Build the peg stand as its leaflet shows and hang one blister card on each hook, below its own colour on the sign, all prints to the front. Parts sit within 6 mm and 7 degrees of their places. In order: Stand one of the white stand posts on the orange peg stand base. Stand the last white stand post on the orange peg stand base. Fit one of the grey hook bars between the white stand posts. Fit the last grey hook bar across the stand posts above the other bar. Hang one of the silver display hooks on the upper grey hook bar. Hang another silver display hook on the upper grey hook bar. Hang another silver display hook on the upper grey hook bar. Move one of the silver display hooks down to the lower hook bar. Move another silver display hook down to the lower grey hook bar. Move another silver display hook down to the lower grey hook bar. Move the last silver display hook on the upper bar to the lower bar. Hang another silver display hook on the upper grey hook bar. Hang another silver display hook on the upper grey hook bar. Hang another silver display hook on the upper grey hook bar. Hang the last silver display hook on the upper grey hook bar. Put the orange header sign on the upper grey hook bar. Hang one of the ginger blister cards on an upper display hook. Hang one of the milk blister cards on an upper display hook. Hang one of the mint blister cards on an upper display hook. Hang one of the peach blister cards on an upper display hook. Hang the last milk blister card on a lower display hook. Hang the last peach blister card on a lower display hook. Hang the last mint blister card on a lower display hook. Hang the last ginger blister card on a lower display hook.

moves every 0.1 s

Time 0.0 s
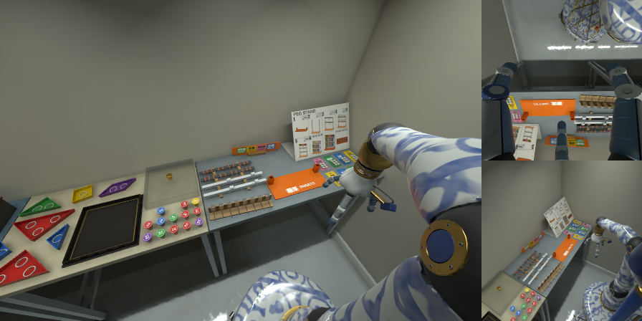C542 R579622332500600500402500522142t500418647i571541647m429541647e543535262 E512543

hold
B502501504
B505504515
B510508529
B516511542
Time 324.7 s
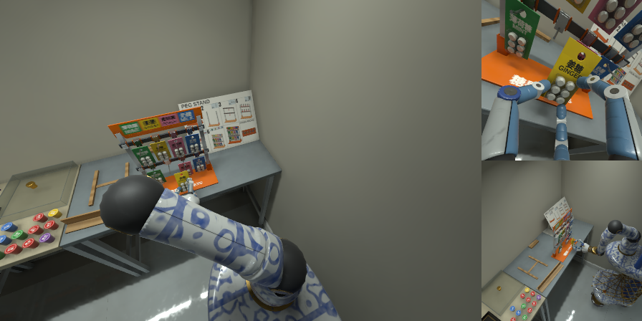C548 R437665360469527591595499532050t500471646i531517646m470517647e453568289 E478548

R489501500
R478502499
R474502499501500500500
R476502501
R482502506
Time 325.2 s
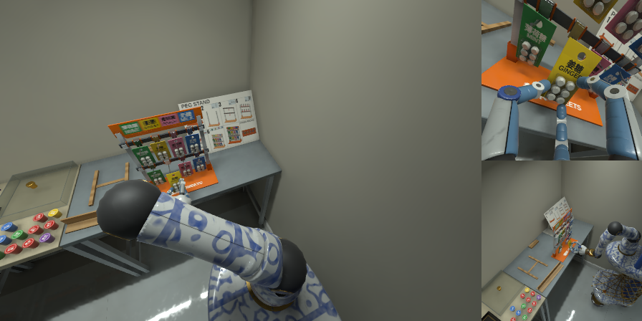C548 R427666361470526592595498532050t500471646i531517646m470517647e451570288 E478548

R488502511
R493503515502500501500
R494503515504500501500
R494503515505499502500
R494503515506499503500
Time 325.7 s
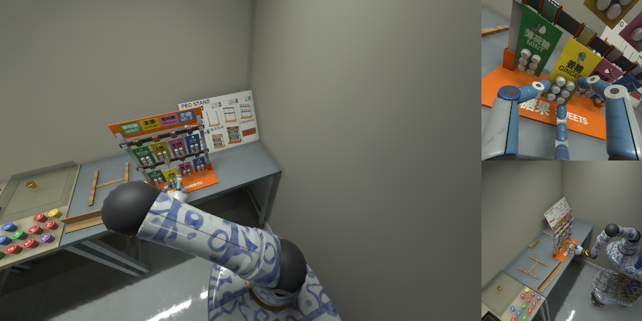C548 R422668368469521593595498532050t500471646i531517646m470517647e449575291 E478548

R494503515506500503500
R494503513506500502500
R497501508
hold
Rt500507498i483496496
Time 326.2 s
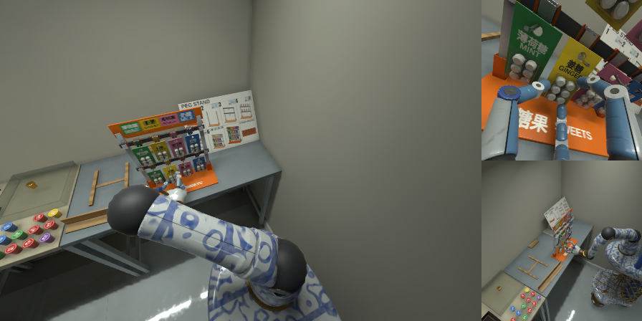C548 R420669373468513594595499532050t500471646i531517646m470517647e446582293 E478548

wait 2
Rt500504499i491497498m509497498
Rt500499500i500499500m500499500
Ri501500500m499500500
Rt500498500i501501500m499501500
Rt500498500i501501500m499502500
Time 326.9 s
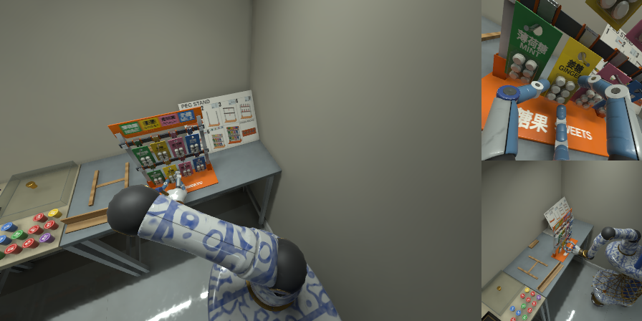C548 R420669373468513594595499532054t500470646i534518647m468518647e446581293 E478548

Rt500497500i502502500m498502500
Rt500490501i506505500m494504500
Ri505504500m495503500
Ri502502500m498502500
Rt500497500i499500500
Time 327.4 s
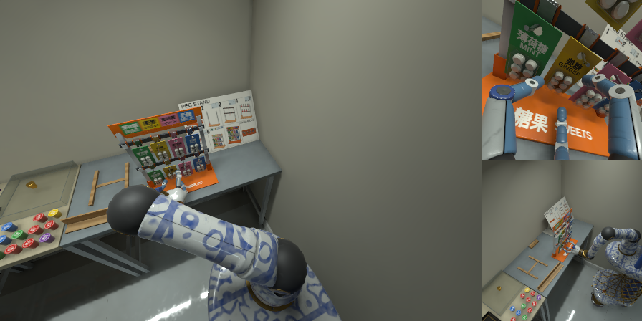C548 R420669373468513594595499532068t500460647i538522647m463521647e446581293 E478548

R502499495i498499500
R505498486e499498489
R508497479t500499500
R509497475
R510496470t500497500i502501500m497501500
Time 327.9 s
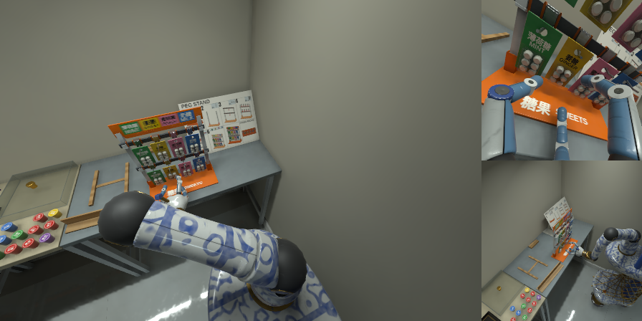C548 R423668365468513594595499532068t500458647i537521647m464522647e446579288 E478548

R513495464t500497500
R513496464
R510497470
R507498481
R504499492
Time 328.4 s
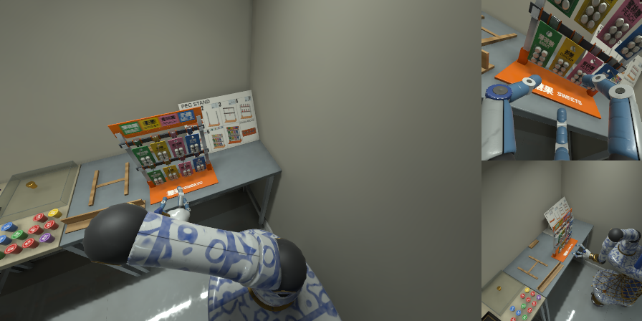C548 R429666349468513594595499532073t500456647i538522647m461522647e447576280 E478548

hold
hold
hold
R498485504496501503500t500506500i495497500m505497500
R496469508492502506500t500511500i490494500m510494500
R496456511488503509500t500512500i489494500m511494500
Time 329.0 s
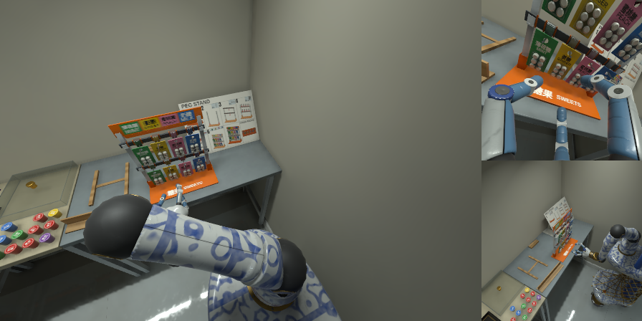C548 R428660350469517594595504531064t500461647i535520647m465520647e452568281 E478548

R496451511486503510500t500511500i490494500m511494500
R498448510486503510500t500504499i495497499m506497498
R498447510486503510500t500502500i498499500m502499500
R497448513486503510500t500502499i497499499m503498499
R495450516486503510500t500507499i492496498m508495498
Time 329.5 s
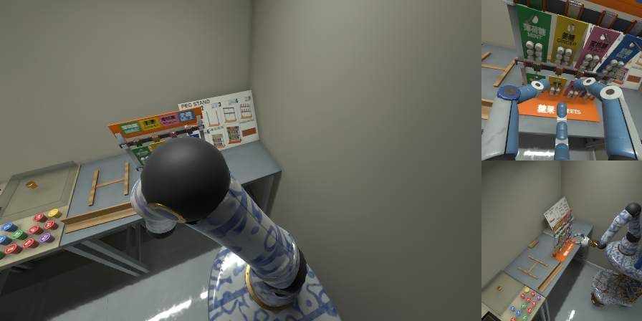C548 R426636356470533590594527522044t500470646i526515646m474515646e484541284 E478548

R494455518487502509500t500501500i499499500m501499500
R493461518489501508500t500504499i495497498m505497498
R494470515492501507500t500498501i503502501m497502501
R496478511495500505500
R498488506497500502500
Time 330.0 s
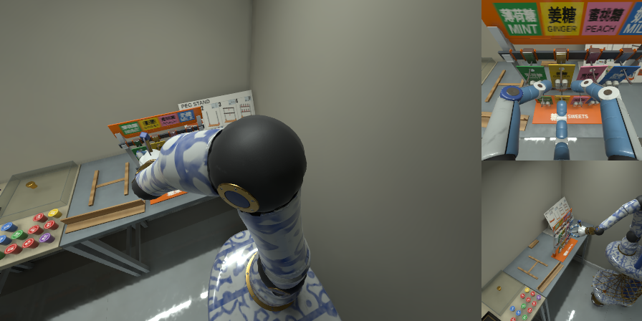C548 R423615364467546583589544511037t500473646i523513646m477513646e501535283 E478548

Ri502501501
hold
hold
R500500500
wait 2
R496501510
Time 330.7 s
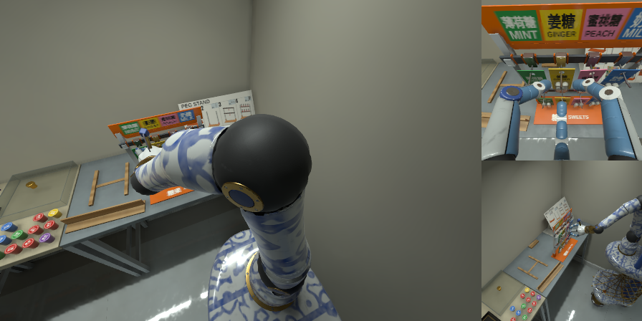C548 R423614365467547582589544510040t500472647i524514647m476514646e502535283 E478548

R492503521
R490504525501500499500
R491502523
R493502517
R495502512
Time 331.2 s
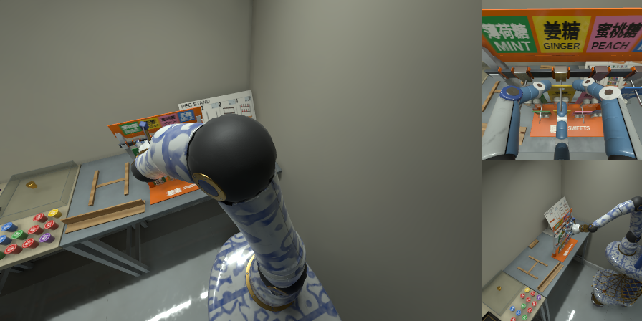C548 R419616376468546583590543510040t500472647i524514647m476514646e494538287 E478548

R497504508
R498505505500500500500
R500504501
R501502498
R501500497
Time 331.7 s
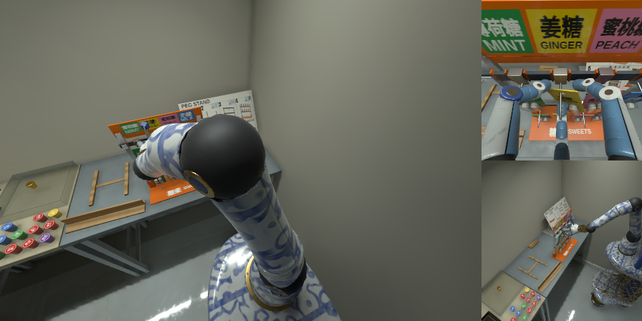C548 R418618378468547583590543510040t500472647i525514647m476514646e492539289 E478548

R501500497
hold
hold
hold
hold
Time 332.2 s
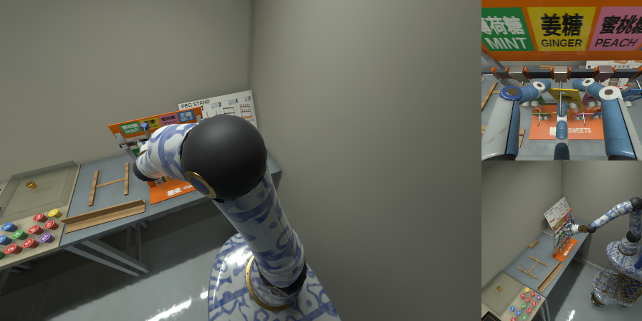C548 R418618377468546583590543510040t500472647i525514647m476514646e492539288 E478548

hold
hold
R500499500
R500498500
R500497499
R500497499
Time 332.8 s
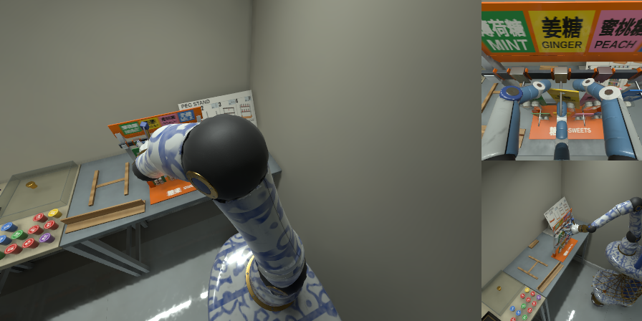C548 R418617377468546583590543510040t500472647i525514647m476514646e492539288 E478548

R501497499
R501497499
R501497499
R501497498
R502498495
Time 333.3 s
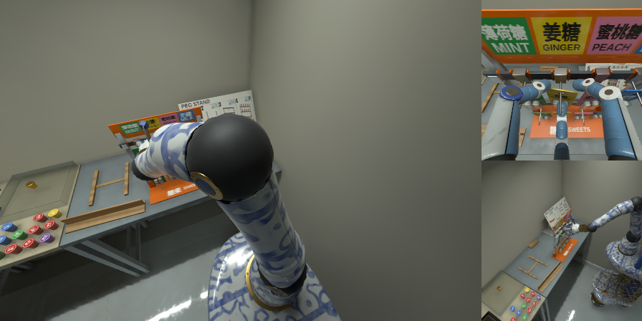C548 R418616376468546583590543510040t500472647i525514647m476514646e494538288 E478548

R503499491
R506500485
R509500480
R509500480
R507501483
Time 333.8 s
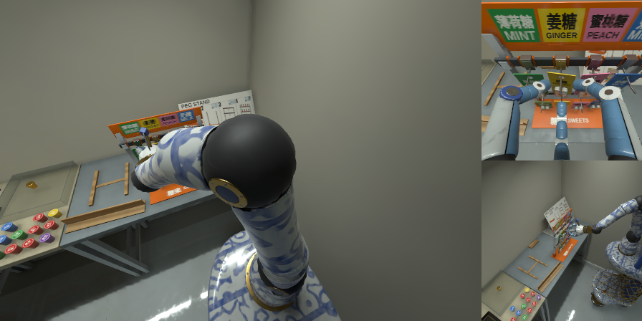C548 R422616367468546583589543511040t500472647i525514647m476514646e499536285 E478548

R504501490
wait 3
R500500500
hold
hold
R505499501t500506500i495497500m504497500
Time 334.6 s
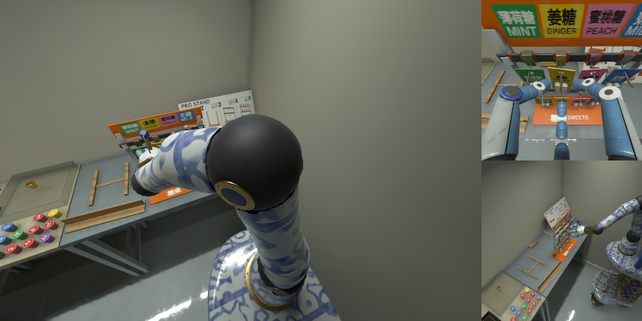C548 R423616366468546583590543510040t500472647i525514647m476514646e500536284 E478548

R509499501t500512500i490494500m509495500
R511499501t500512500i489494500m510494500
R511499502t500503500i495497500m505497500
R511499503t500505498i494496497m506497498
R510500503500500499500t500503500i497498500m502499500
